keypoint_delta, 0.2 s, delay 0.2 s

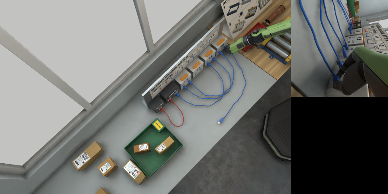R 319 1580 884, -48 74 47, -74 -6 -67, 2, tips 16 35 124, 16 58 125, 7 46 62, -10 43 56. Base. Camera 1621, -14 93 33, 99 15 0

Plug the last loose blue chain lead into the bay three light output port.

R496500504496496501503497507t504535482i507465480m500500500r500500500 B500500500
